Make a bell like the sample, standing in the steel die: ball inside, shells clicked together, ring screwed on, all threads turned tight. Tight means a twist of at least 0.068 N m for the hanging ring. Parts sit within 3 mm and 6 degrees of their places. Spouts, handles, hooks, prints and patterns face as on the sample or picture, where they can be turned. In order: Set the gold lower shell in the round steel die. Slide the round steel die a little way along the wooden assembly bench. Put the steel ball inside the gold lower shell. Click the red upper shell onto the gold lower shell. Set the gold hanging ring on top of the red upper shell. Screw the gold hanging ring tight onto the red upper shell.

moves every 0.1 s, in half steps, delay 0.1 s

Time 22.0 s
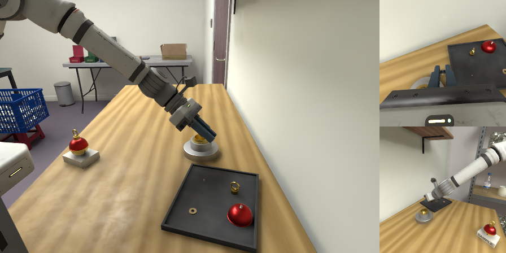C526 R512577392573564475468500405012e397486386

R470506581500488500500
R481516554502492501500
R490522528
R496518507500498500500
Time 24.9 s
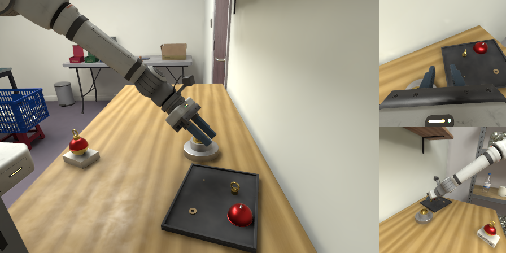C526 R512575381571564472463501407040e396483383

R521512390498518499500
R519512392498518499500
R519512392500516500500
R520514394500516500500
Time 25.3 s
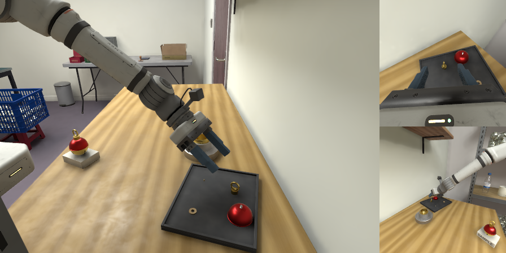C526 R516578358568563463452500412069e400486375

R520524403498514499500
R520534418498512499500
R518534447
R513530475500504500500
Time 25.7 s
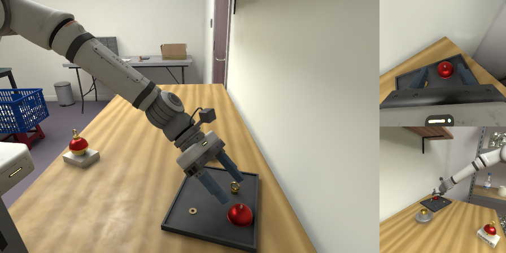C526 R520584340564563457444500417069e406492367

R506516492
hold
hold
hold
hold
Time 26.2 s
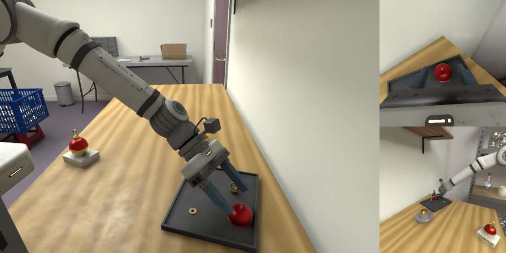C526 R522586338564563456443500418069e408496366

R504510498
R508522496
R509530495
R509528495
R505520497
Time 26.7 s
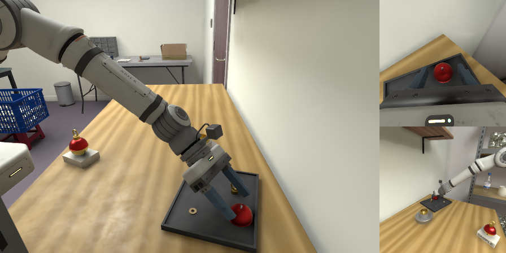C526 R523590337564563456443500418069e410499365

R504514498
R503506500
hold
hold
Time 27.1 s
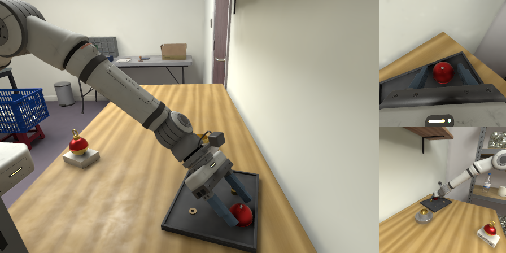C526 R524594337564563456443500418069e412501365

R498500499500500500471
hold
hold
hold
hold
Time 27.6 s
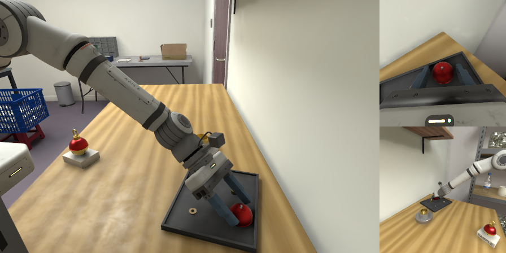C526 R524594337564563456443500418057e412502365

hold
hold
hold
R500482500
R499462502
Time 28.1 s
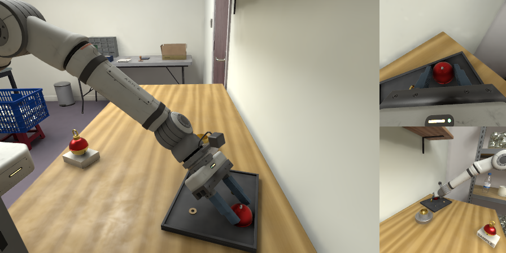C526 R524594337564563456443500418051e412502365

R494440511500498500500
R485430524500496500500
R472442550500492500500
R460462573500488500500
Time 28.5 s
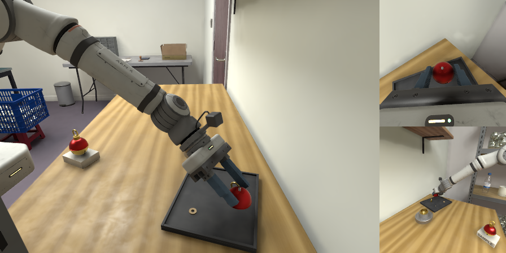C526 R522582340565563457445500417051e408495366

R452482587500486500500
R448490595500486500500
R446494598500484500500
R446496598500484500500
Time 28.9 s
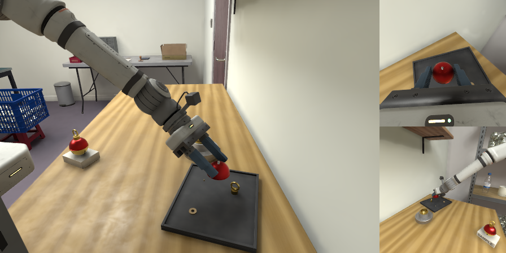C526 R512578358569563464453500412051e399485373

R446496598500484500500
R446496598500484500500
R446494598500484500500
R447494596502486501500
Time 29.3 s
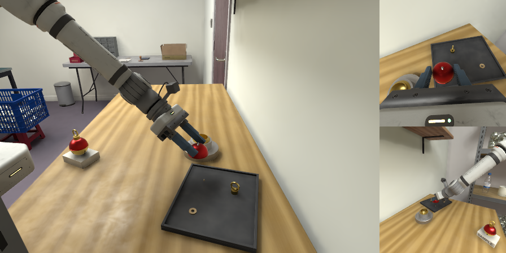C526 R501577378573563472464500407051e392479380

R449494590502486501500
R453496583500486500500
R465498562500490500500
R477498541500494500500
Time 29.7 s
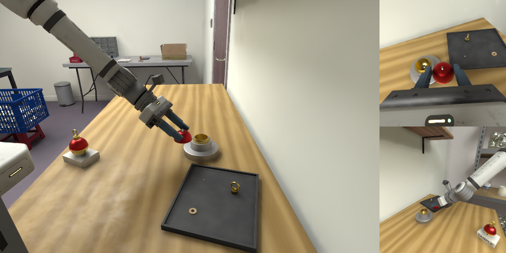C526 R491576396575563479473500404051e385475387

R490498518
R498500506500498500500
hold
R500500500
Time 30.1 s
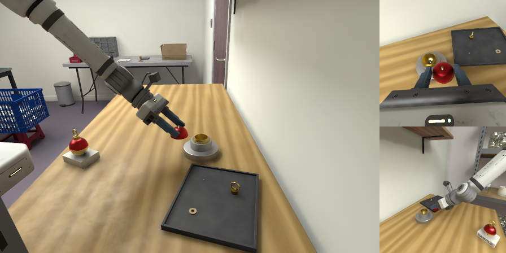C526 R489576400575563481475500403051e383474389

R502498501
R516500508
R537504515
R564508526
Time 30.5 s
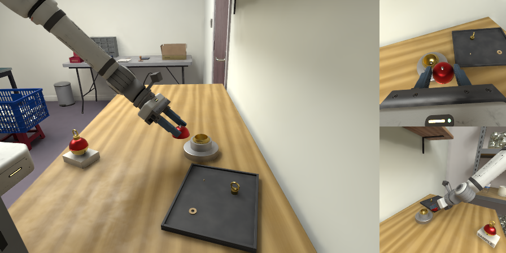C526 R491576401575563481475500403051e383474389

R580510532
R568520527
R541530516
R515526507
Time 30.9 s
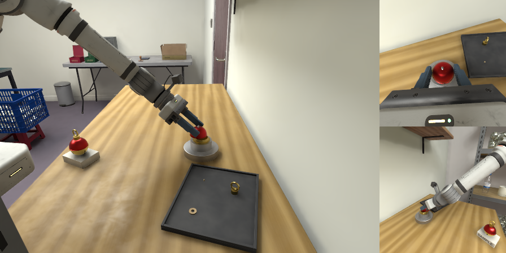C526 R505580407575563480475500403051e392483392

R504520501
R500522500
R501526498
R501530498
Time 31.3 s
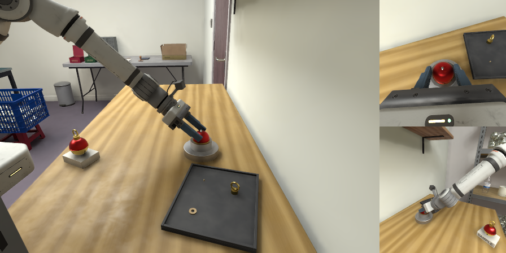C526 R506583407576562481475500403051e396486394

R503538500
R503540500
hold
hold
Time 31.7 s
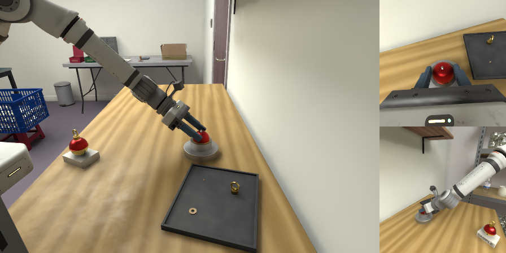C526 R506583407577560480475500403051e396487394

R500522500
R499504502
R499500502
R499500502502500504514
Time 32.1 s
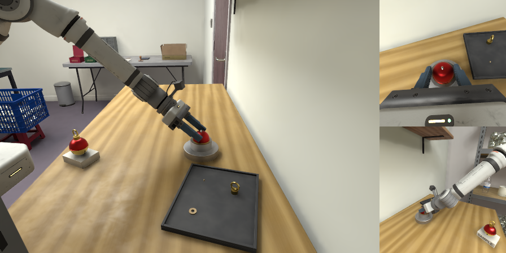C526 R506583407576562480475500403051e396487394

R498500499
hold
hold
R500498500
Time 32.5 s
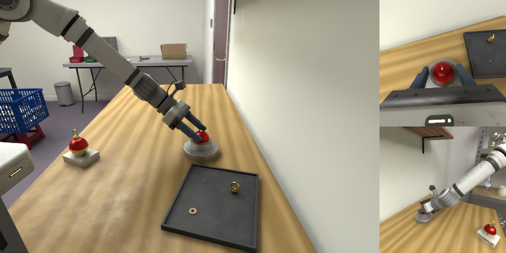C526 R506583407575563481475500403065e396486394

hold
R500496500
R500480500
R500462497
R505450478500504500500
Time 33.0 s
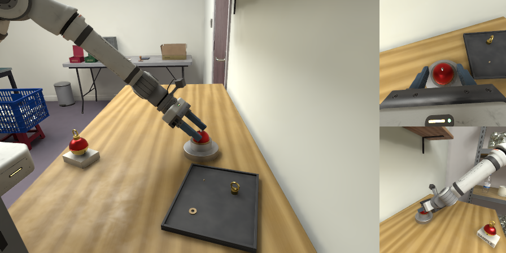C526 R506581407575563481475500403065e395486393

R514452452500510500465
R524476421500518500500
R530500400500522500500
R532518389500524500500
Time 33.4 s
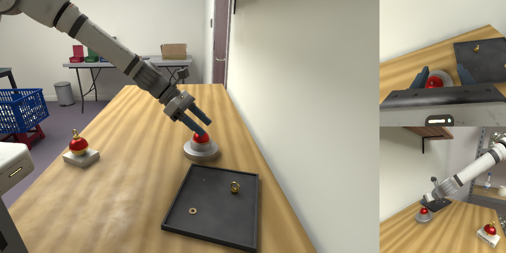C526 R510574395573563474467500406061e393483389

R534518386500524500500
R532520386500526500500
R532520392500524500500
R532528402500522500500
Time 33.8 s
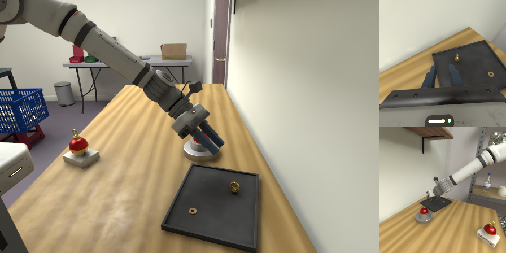C526 R517578372568563462451501413030e400488382

R530536413500518500500
R524538442498512499500
R516532471
R506518492
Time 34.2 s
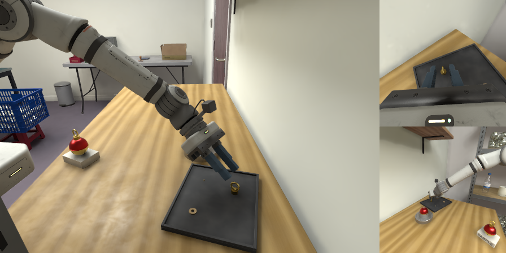C526 R522585357563563455441500419030e407496376

R501506498500500500500
hold
hold
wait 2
R504508498
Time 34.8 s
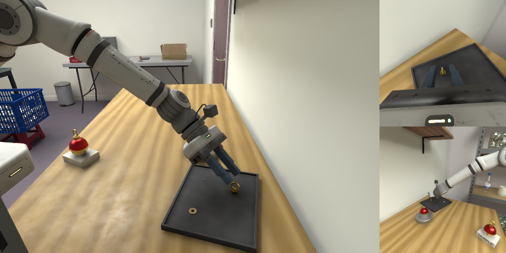C526 R523586356563563455441500419030e409498376

R508518496499502502500
R509524495
R508522496500500500500
R505516497
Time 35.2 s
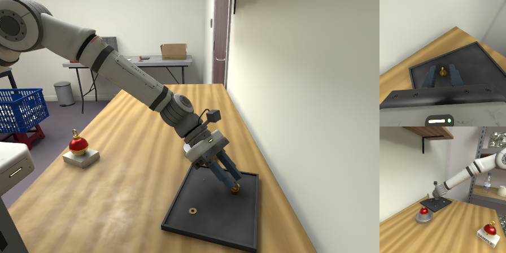C526 R524590356562563454441499420030e411500376

R503510497
R501506498
hold
hold
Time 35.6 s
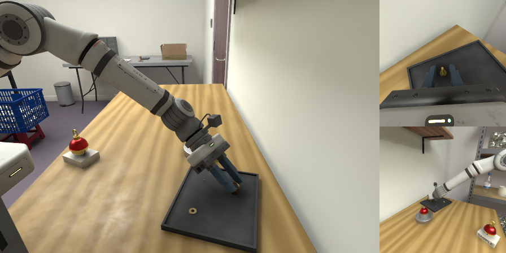C526 R525592355562563454441500419030e412502375

R500500500500500500470
hold
hold
hold
hold
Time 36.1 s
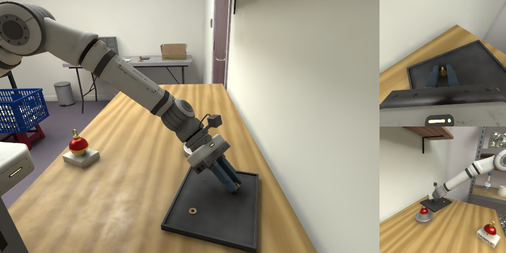C526 R525592355562563454441500419013e412502375

hold
hold
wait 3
R500480500
R499460502
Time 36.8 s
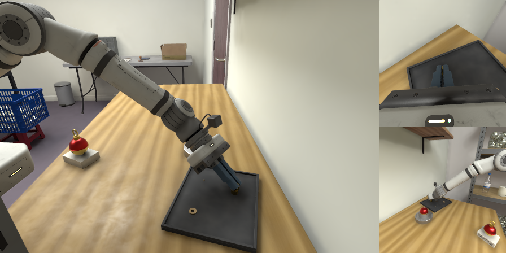C526 R525592355562563454441500419004e412502375

R494436511500498500500
R485426524500494500500
R474434551500488500500
R459452575500482500500
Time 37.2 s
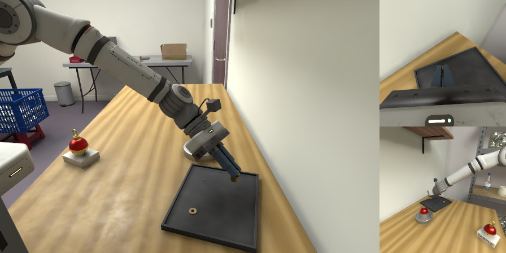C526 R524581357563563455442500418004e408496376

R452468593500478500500
R447474599500476500500
R446478600500476500500
R446480600500476500500
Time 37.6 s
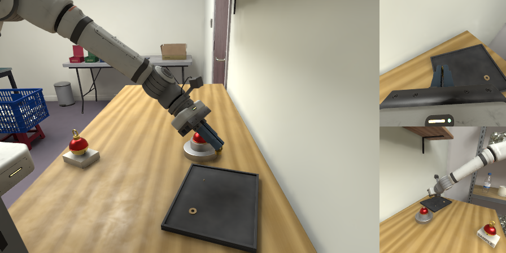C526 R515573375569563465455500411004e398485381

R450480596502476501500
R454482587502478501500
R465486564500484500500
R477492543500490500500
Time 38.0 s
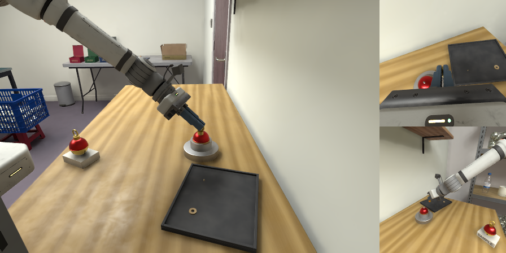C526 R504569395574563477470500405004e388478386

R489496522
hold
R500500500500498500500
hold
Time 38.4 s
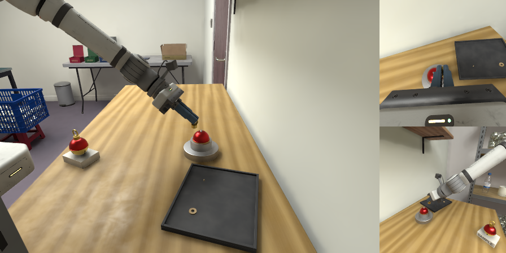C526 R501568401575563480475500403004e386476388

R500498497500500500500
R500498500
hold
R502502501
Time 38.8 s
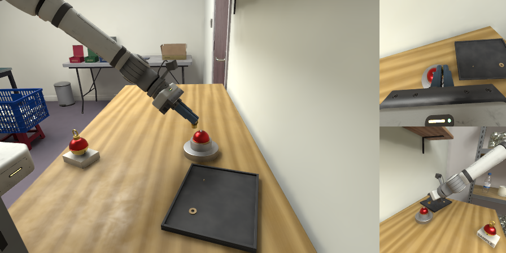C526 R501568400575563481475500403004e386476388

R510506513
R521510525
R526516532
R524518530
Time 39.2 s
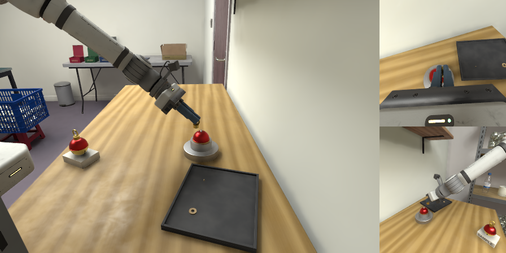C526 R503569403575563481475500403004e388478389

R515516520
R506516508
R502512501
R500514500
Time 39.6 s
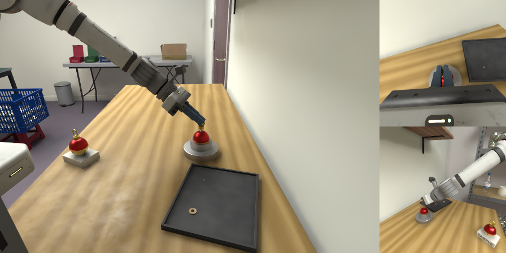C526 R507572407575563481475500403004e391482392

R500514500
R501512498
R501510498
hold
